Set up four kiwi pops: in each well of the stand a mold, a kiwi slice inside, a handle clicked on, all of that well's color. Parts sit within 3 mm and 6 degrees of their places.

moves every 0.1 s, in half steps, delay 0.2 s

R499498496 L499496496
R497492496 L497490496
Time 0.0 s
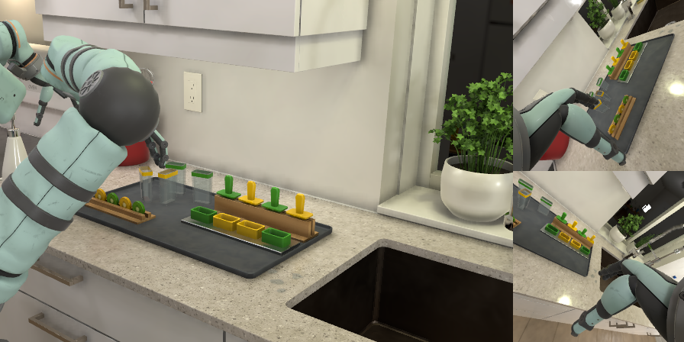C517 R452578508500600500586500551081t513490603i518589604m503590605e465537428 L395578591500600500414500449080t513510603i518411604m503410605e319583581

R497478494e489478496 L495478495e495482497
R495464495502500498500e483458493 L495462493502500498500e489462494
R493450493e480448491 L495450493e486446490
R495446493e481450493 L495446493e490440490
R499450496e485454495 L497448496e492442491
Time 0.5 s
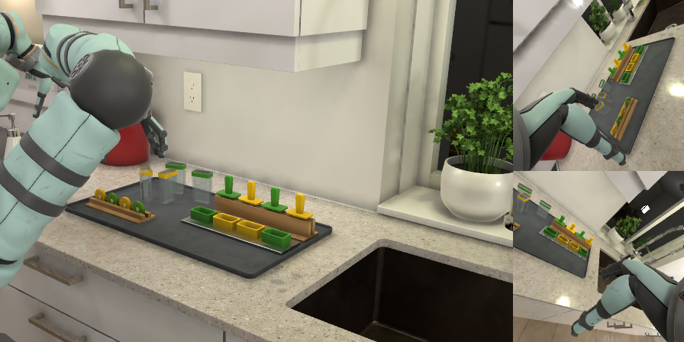C517 R451570507501600500586499551081t513490603i518589604m503590605e461528426 L394571590501600500414501449080t513510603i518411604m503410605e318575579

R504454499e487456496 L502454500e492444491
R504458499e487458498 L504458499e490446492
R502462498e489460498 L502462498e490450492
R499460496e489460498 L499460496e490450492
R499460496e489460498 L497458496e490450492
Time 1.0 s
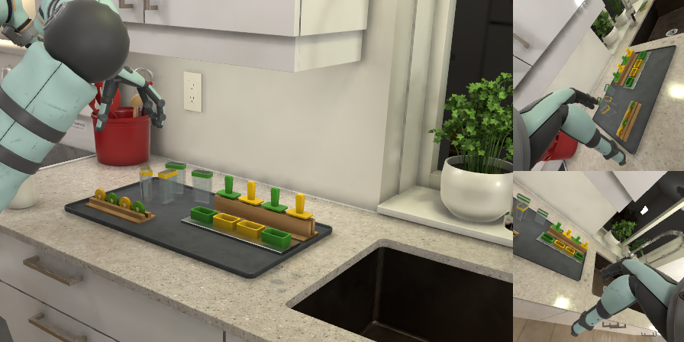C517 R451559507501600500586499551081t513490603i518589604m503590605e457518425 L394560590501600500414501449080t513510603i518411604m503410605e316562577

R502464498e492462499 L499462496e493450493
R502464500e492462501 L502464498e493450493
R502470500500500502500e494462501 L502468500500500500500e493452493
R502482498e496472501 L502480500e495468497
R502494498 L502492498500500500500
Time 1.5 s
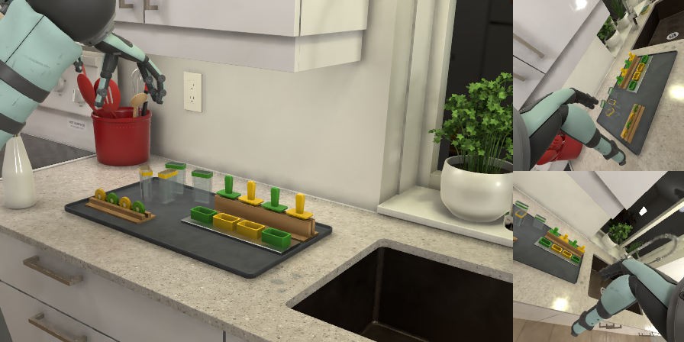C517 R451549508501600500586499551081t513490603i518589604m503590605e454507424 L394549590500600500414501449080t513510603i518411604m503410605e313548575

hold
hold
hold
hold
B502499498
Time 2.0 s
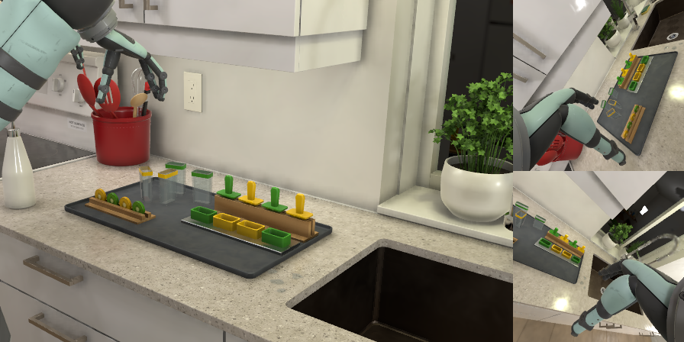C517 R452548508500600500586500551081t513490603i518589604m503590605e454503424 L395549591500600500414500449080t513510603i518411604m503410605e313544574

B512497488
B526494473
L514500502 B539490459
B548487450
B551486447
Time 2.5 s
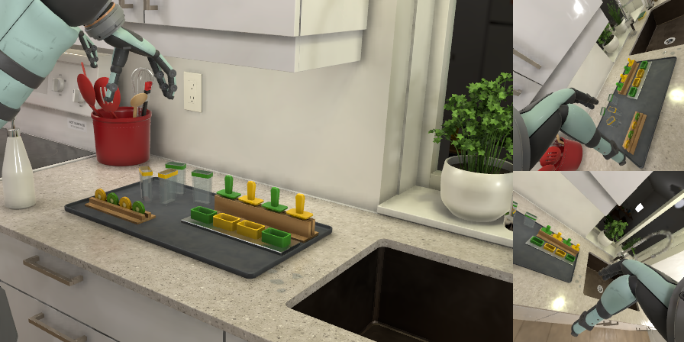C517 R459547504501600501589499546081t513490603i518589604m503590605e458503422 L407548590501600500411501455080t513510603i518411604m503410605e323544578

L509496496500500502500 B549487449
B542489456
L478490492 B530492468
B515496483
hold
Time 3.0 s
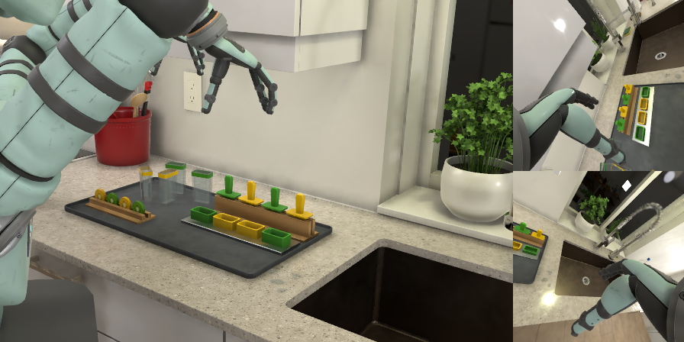C517 R500549491499600500596501528081t513490603i518589604m503590605e479503409 L466549586499600500404499473080t513510603i518411604m503410605e380544591

hold
hold
hold
hold
hold
